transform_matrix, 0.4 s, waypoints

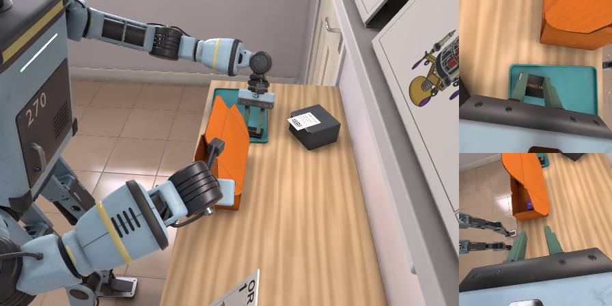R 520 -185 192, 1 65 -76, 100 -1 1, 36. L 589 244 30, -8 -50 -86, -99 15 0, 31. Base. Camera 613 -734 811, -7 74 -67, 99 10 0
right matrix: -0.002 1.000 0.012 0.520 0.757 -0.006 0.653 -0.185 0.653 0.010 -0.757 0.192; gripper: 0.036
left matrix: -0.131 -0.988 -0.076 0.589 -0.854 0.152 -0.497 0.244 0.503 -0.001 -0.864 0.030; gripper: 0.031
base: 0.000 0.000 0.000

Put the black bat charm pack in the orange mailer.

right matrix: -0.002 1.000 0.012 0.519 0.757 -0.006 0.653 -0.185 0.653 0.010 -0.757 0.192
left matrix: -0.132 -0.988 -0.077 0.572 -0.854 0.153 -0.497 0.249 0.503 0.001 -0.864 0.031
